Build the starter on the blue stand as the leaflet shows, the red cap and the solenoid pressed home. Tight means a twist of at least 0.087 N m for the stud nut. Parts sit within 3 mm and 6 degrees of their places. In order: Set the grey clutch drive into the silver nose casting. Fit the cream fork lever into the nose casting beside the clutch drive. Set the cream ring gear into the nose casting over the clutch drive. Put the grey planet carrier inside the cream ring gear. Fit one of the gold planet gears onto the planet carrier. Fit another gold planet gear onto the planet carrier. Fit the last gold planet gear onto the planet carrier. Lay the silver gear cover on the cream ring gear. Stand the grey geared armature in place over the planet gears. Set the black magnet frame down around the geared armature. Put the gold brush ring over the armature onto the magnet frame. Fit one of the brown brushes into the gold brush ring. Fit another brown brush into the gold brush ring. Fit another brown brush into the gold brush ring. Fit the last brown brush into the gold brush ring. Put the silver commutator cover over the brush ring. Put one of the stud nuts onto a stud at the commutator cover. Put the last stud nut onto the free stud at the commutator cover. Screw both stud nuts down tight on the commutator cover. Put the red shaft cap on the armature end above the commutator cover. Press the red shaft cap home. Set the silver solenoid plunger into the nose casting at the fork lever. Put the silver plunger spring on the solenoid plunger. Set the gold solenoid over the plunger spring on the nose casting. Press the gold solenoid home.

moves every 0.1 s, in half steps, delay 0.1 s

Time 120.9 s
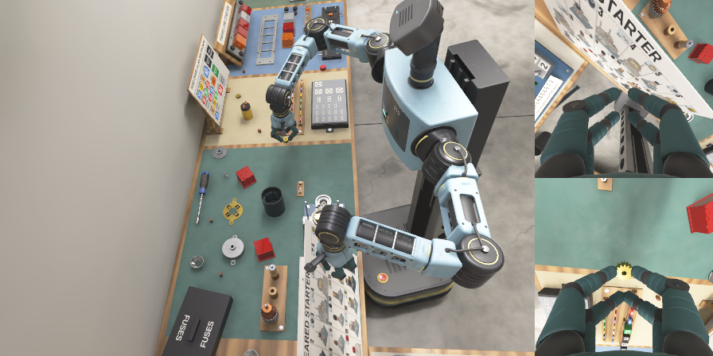C552 R473799520499600509400499496015t519485630i519516630m481506627r481494627e512736580 L504760368500600501438500579009t519512631i519487631m481487631r481513631e576721347

R550452368500486500500
R550452368500486500500
R550452368498486500500e441492392
R550450370498486500500e446484389
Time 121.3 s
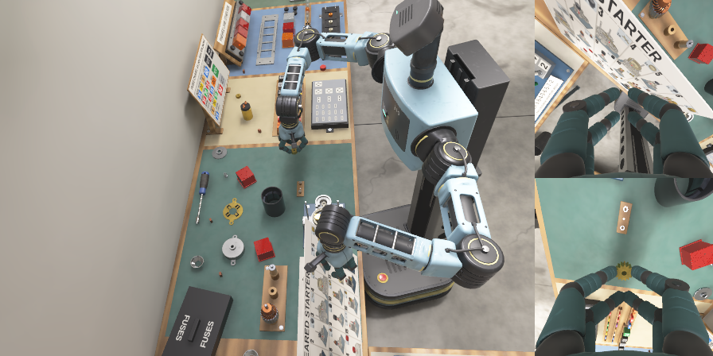C552 R480791498498600509401499488015t519485630i519516630m481506627r481494627e502737567 L504760368500600500438500579009t519512631i519487631m481487631r481513631e576721347

R550452370498486498500
R550452370498486500500
R550452368498486500500e470460369
R552452367498486500500e481454369
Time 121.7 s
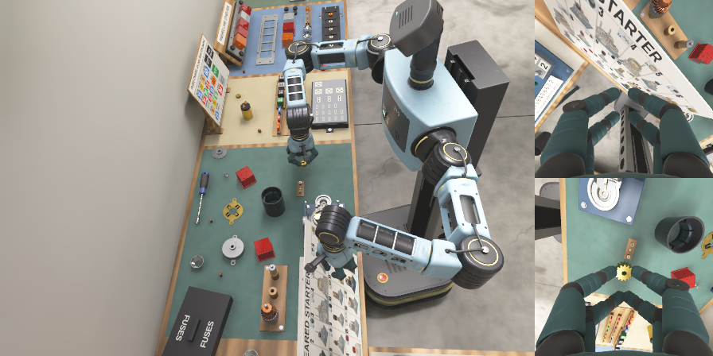C552 R488784477497600509402499481015t519485630i519516630m481506627r481494627e494735548 L504760367500600501438500579009t519512631i519487631m481487631r481513631e576722347

R550456370498486500500
R550472370498486500500
R548496376498486500500t500513496i500478490
R538544403498488500500
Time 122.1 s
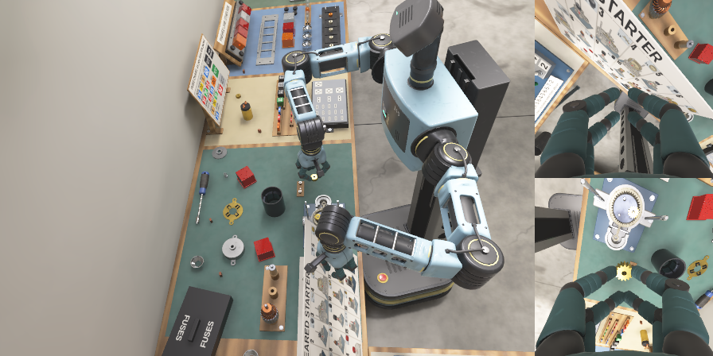C552 R497777453497600509404499473015t519485630i519516630m481506627r481494627e492728522 L504760367500600501438500579009t519512631i519487631m481487631r481513631e576722347

R525590437
R512618471
R504622491
R500606502
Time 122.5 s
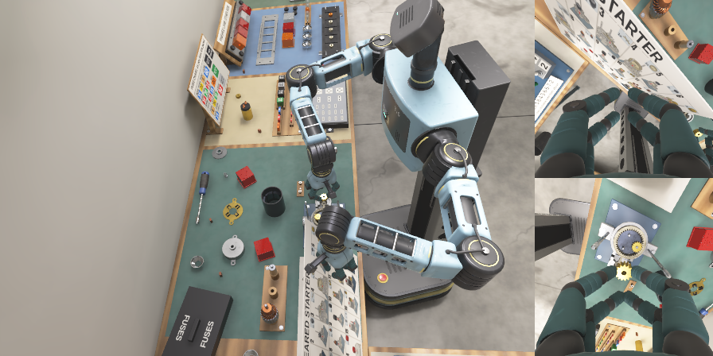C552 R500787443496600509405499469015t519485631i519516630m481506627r481494627e494732514 L504760367500600501438500579009t519512631i519487631m481487631r481513631e576722347

R501582504498498500500
R503550503
hold
hold
